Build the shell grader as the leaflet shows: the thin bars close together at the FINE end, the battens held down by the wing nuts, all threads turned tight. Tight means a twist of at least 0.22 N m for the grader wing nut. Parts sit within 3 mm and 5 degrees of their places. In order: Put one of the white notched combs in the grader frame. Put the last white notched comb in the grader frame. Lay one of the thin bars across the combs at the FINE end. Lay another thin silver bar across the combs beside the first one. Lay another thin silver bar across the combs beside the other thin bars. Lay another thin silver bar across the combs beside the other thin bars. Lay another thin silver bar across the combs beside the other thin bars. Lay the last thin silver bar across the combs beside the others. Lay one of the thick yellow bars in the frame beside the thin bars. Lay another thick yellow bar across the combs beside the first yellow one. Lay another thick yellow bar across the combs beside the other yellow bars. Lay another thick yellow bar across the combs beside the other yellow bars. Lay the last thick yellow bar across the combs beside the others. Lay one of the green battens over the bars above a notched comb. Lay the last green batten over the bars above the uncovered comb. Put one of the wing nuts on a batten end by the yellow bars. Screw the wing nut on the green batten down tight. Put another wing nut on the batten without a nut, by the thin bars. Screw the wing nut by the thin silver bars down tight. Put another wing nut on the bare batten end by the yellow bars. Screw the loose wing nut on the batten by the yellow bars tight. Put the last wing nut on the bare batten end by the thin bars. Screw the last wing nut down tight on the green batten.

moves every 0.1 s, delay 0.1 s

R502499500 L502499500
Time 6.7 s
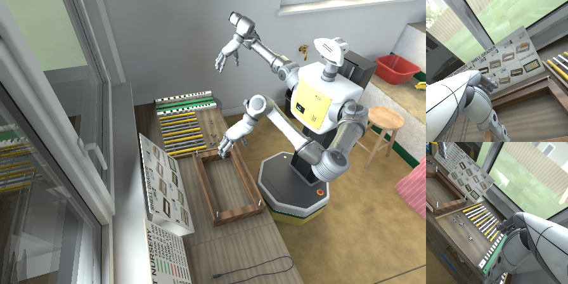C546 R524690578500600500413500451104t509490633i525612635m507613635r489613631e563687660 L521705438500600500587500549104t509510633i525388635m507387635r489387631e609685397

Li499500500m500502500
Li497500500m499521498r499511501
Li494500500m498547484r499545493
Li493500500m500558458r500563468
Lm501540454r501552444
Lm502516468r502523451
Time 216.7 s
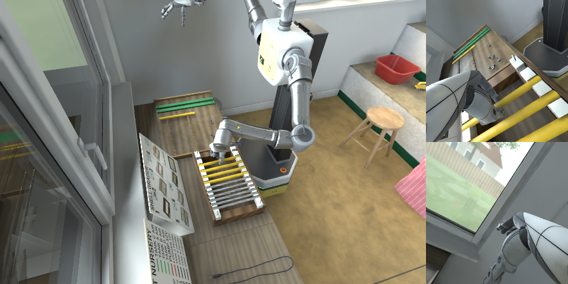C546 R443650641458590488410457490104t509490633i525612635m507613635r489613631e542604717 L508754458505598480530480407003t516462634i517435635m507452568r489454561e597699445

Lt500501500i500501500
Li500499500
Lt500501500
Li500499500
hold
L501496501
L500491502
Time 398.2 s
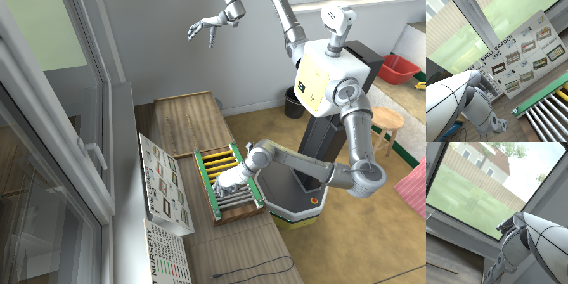C546 R485650572458590488410457490104t509490633i525612635m507613635r489613631e584604648 L512708385499600500595501531038t512487634i516411636m506453580r489456572e623670371

L504490502500489499500
L503494501500493499500
L502497500
L502498500
hold
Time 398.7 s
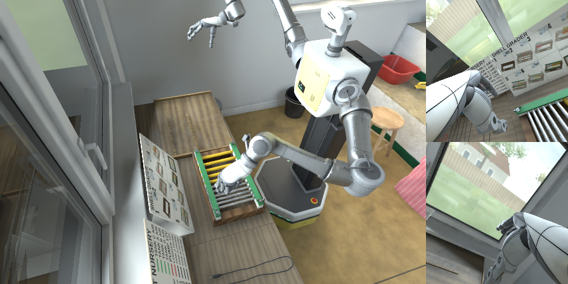C546 R485650572458590488410457490104t509490633i525612635m507613635r489613631e584604648 L513705386500600500589500545038t512487634i516411636m506453580r489456572e622669372

hold
hold
hold
hold
hold
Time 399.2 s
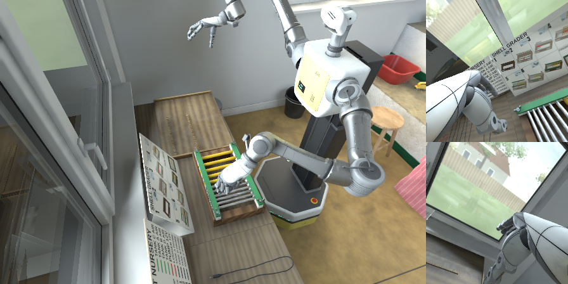C546 R485650572458590488410457490104t509490633i525612635m507613635r489613631e584604648 L514705385500600500589500545038t512487634i516411636m506453580r489456572e622669372

hold
hold
hold
hold
hold
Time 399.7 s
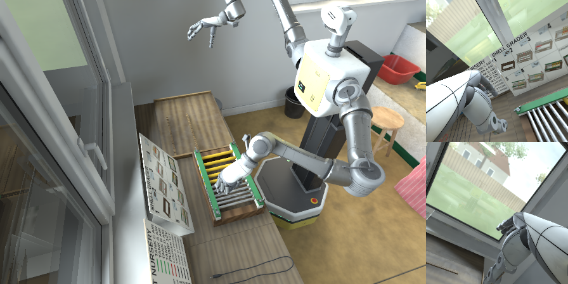C546 R485650572458590488410457490104t509490633i525612635m507613635r489613631e584604648 L514705385500600500590500545038t512487634i516411636m506453580r489456572e622669372

done
